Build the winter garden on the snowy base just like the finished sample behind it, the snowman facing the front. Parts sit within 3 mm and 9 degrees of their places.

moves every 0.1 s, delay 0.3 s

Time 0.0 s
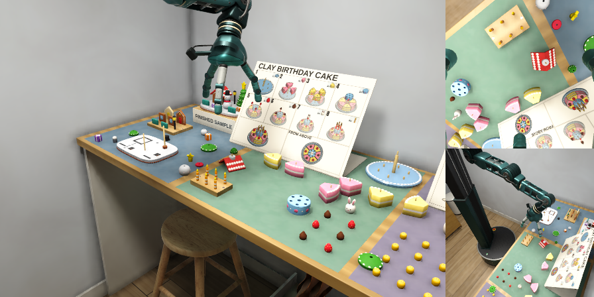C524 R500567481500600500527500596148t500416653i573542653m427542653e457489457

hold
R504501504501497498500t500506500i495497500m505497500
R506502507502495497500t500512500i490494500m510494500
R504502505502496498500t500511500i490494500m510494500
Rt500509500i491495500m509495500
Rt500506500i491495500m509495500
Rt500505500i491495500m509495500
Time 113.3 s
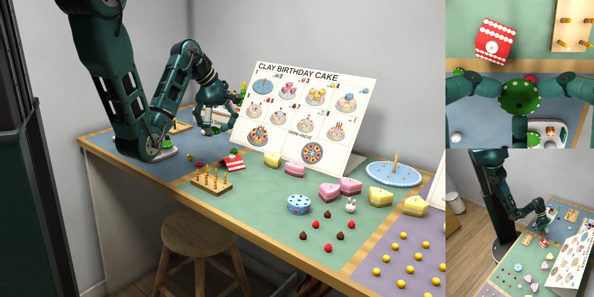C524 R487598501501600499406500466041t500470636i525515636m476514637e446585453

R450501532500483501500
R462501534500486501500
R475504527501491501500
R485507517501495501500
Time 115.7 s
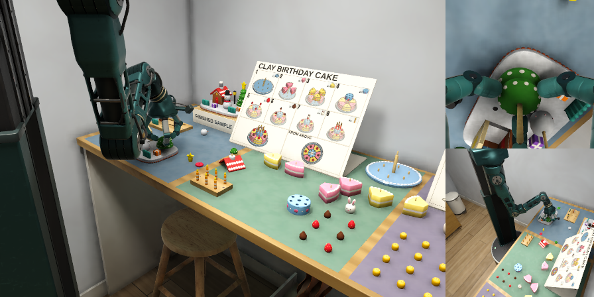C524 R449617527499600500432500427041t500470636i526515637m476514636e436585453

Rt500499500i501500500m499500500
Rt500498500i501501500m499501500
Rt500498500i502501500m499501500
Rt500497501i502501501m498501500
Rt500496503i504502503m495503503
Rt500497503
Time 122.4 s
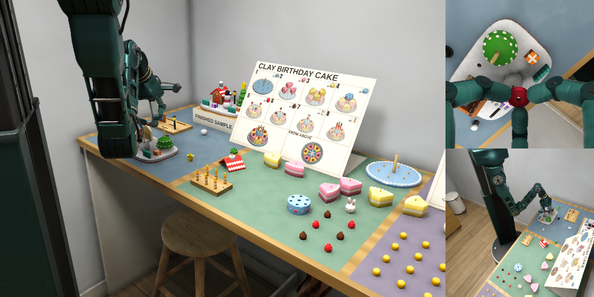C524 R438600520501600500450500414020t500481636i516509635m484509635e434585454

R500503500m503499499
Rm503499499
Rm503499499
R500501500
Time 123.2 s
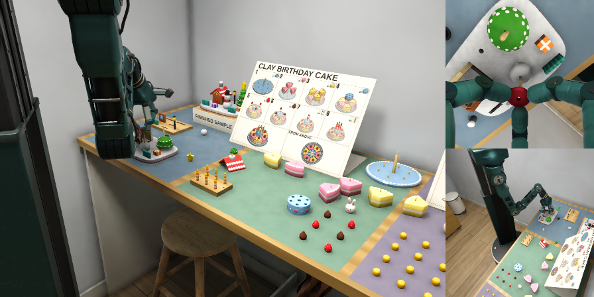C524 R433605523500600500453500412020t500481636i516509635m484509636e433585453

R500507500501500501500
R500509500
R500514500
R500517500
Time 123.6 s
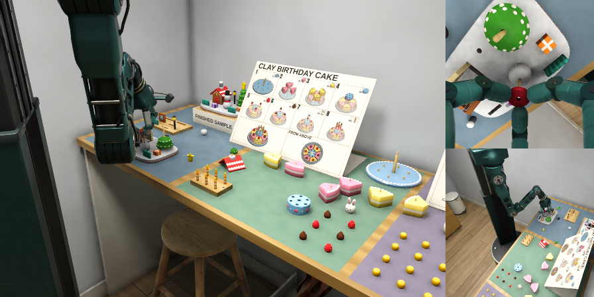C524 R433608522498600505453503412020t500481636i516509635m484509636e434586449

R500516500
R500513500
R500507499
hold
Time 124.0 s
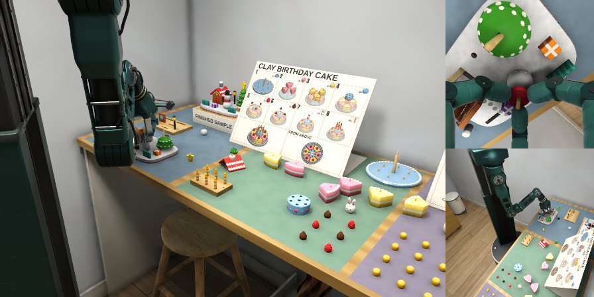C524 R433614522497600505453503412020t500481636i516509636m484509636e434586446

hold
Rt500501499i498500500m503499498
Ri499500500m501500500
Rt500499500i501500500m499500500
Rt500498500i501501500m499501500
Rt500498500i502501500m498501500
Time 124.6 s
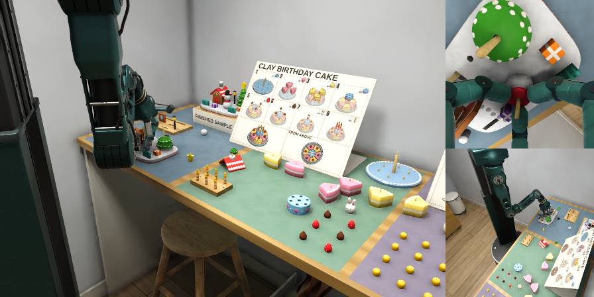C524 R433616522497600505453503412020t500480636i516509635m484509636e434587444

Rt500497500i503502500m497502500
Rt500496500i503502500m497502500
Rt500498500m497502500
Ri502501501
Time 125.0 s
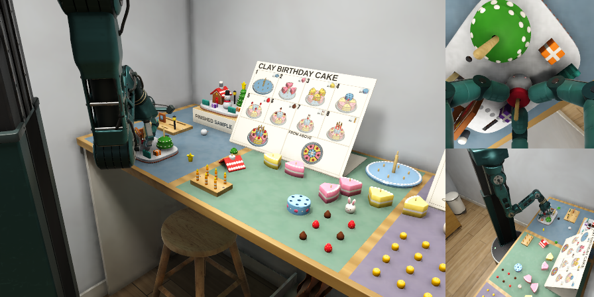C524 R433617522497600505453503412024t500479636i517510635m483510636e434587444

Rt500500501
Rm499501501
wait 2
R500489500t500495500i505503500m495503500
R499477501500501500500t500494500i506503501
R498473505500510500500i505503500
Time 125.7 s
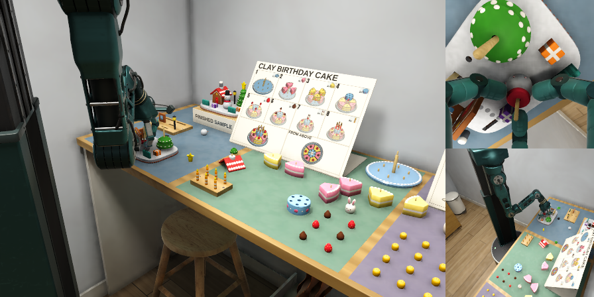C524 R433617522497600505453503412031t500476637i520512636m479512636e434587444

R496476510499521501500m498501500
R495483516501528501500
R495490523503531501500
R496492533507532501500
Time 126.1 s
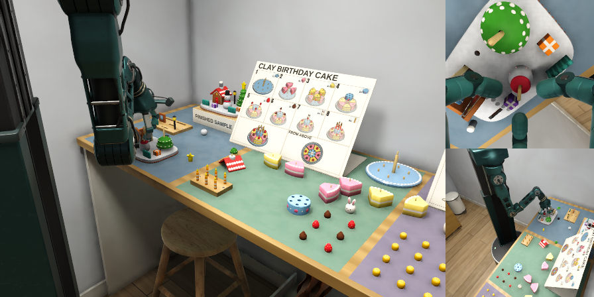C524 R432609523497600505448503415042t500470637i525515637m475514636e433586449

R497490544511532501500
R498489554515532503500
R499489561518534506500
R498493559518535510500
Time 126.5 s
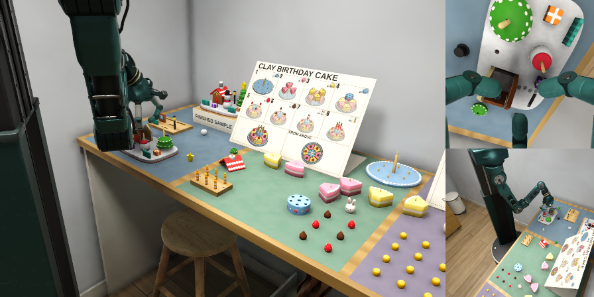C524 R430603533499599512416505446044t500470637i526515636m474515637e429582462

R496496553517534515500
R494500543515533519500
R492503535513533522500
R490504527510533525500
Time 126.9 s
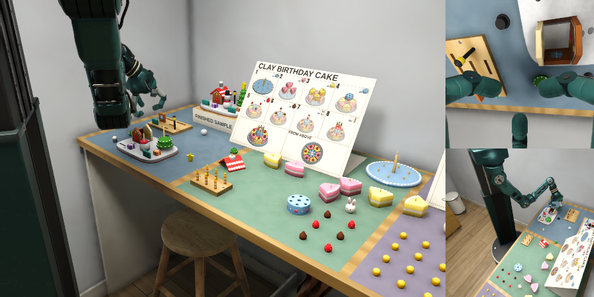C524 R430599558502594534400503495044t500470637i526515636m474515637e425574479

R489504521508532526500
R489504517505532525500
R489504514503533525500
R489503510501533526500
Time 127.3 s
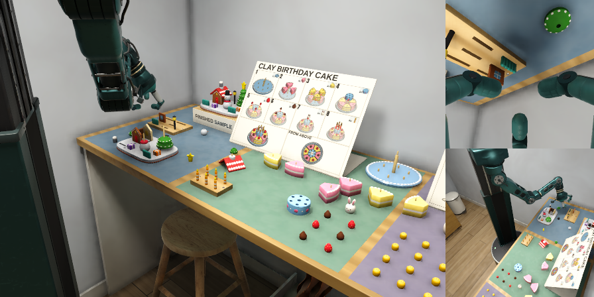C524 R426600575495585552414470540044t500470637i526515636m474515637e425566490

R490502508500533525500
R491501506498534524500
R491500505496534524500
R492500503495534524500
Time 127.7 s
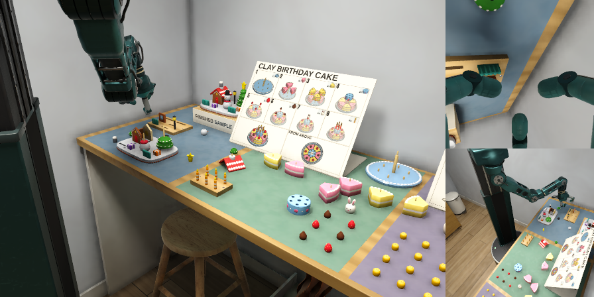C524 R420602581491579560466441573044t500470637i526515636m474515637e428560496

R493499501493534523500
R495499497490534522500
R496499494488533521500
R497500489486533519500
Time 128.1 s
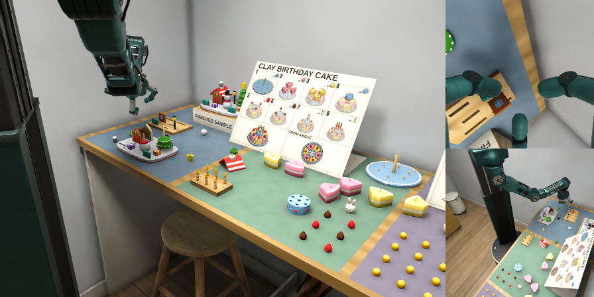C524 R416602583495581559527444579044t500470637i526515636m474515637e430558499

R499500486484534518500
R500501481482534516500
R501502475480533513500
R503504470479534509500
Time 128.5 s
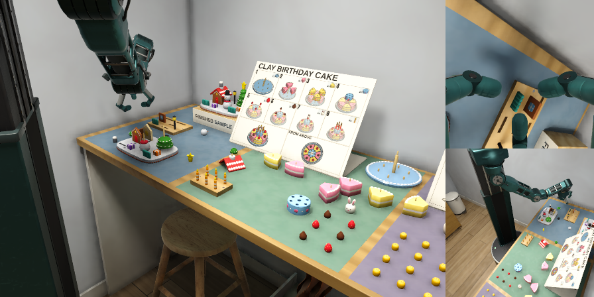C524 R415602580496588547571469563044t500470637i526515636m474515637e433557499

R504506469478535505500
R502507475481536502500
R500507484486538501500
R497508497492540500500
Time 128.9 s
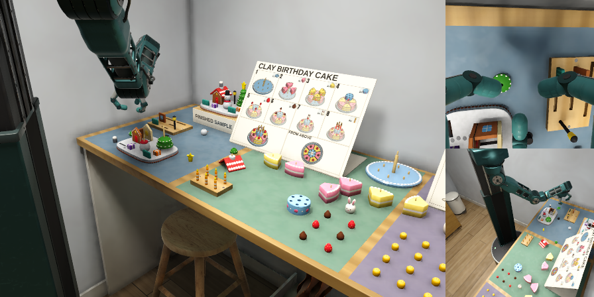C524 R415603570496597522597499523044t500470637i526515636m474515637e435560496

R496509507496540500500
R495510510499536500500
R496512508500529500500
R498513504500519499500
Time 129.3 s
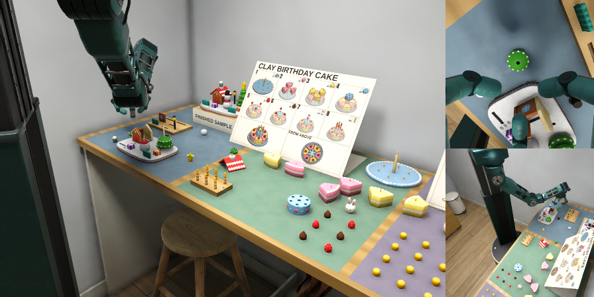C524 R415606562499600501595501467044t500470637i526515636m474515637e434565491

R500512501501510499500
R500508500501504500500
hold
hold
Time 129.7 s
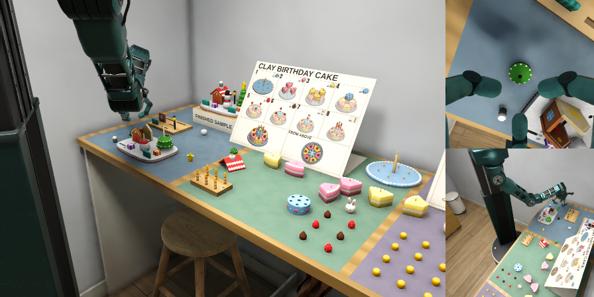C524 R414611565500600499572500430044t500470637i526515636m474515637e431567489

hold
R500510500
R500520499
R500526499
R500526500
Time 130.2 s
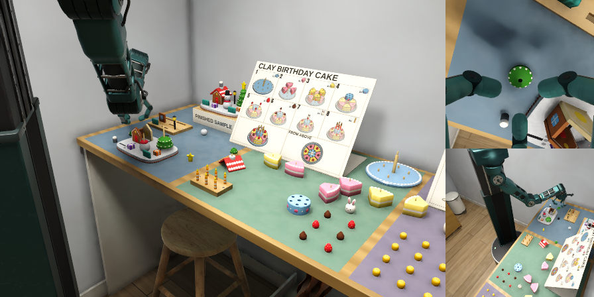C524 R414613566500600500569500428044t500470637i526515636m474515637e431568488

R500521500
R501514500
hold
R500502499
